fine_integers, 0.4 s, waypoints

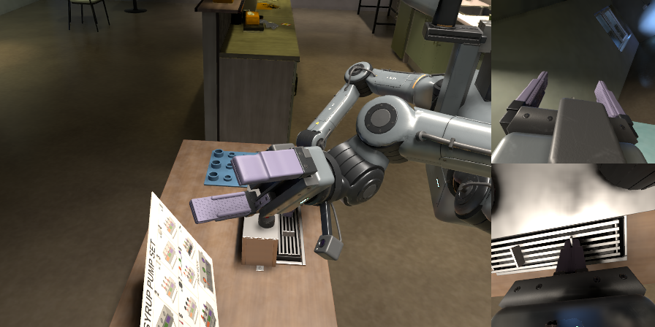R 457 -242 823, 25 8 -97, 21 -98 -3, 3. L 434 585 1490, 64 74 22, 55 -25 -80, 94. Base. Camera 323 923 1748, 21 -82 -53, -96 -27 3
45733,-24200,82334,-30432,-3232,-3937,296,43370,58464,149000,-14392,715,-11144,9400,0,0,0

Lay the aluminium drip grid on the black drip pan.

45850,-24543,81973,-30604,-3279,-4035,0,43373,58453,148993,-14393,715,-11145,9400,1,-7,-1
